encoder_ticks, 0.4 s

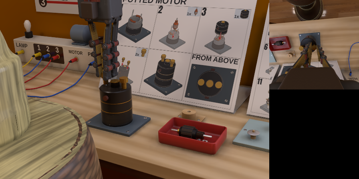R joints -9 -2 37 113 0 33 -168, 435 67 135, -1 0 -100, 4 100 0, 18. Torso joints 265. Camera -253 -459 411, 78 51 -36, 53 -85 -5
1941,2020,2468,3333,2046,2421,133,18,265

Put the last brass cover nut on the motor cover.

1944,2019,2469,3335,2050,2418,372,13,265
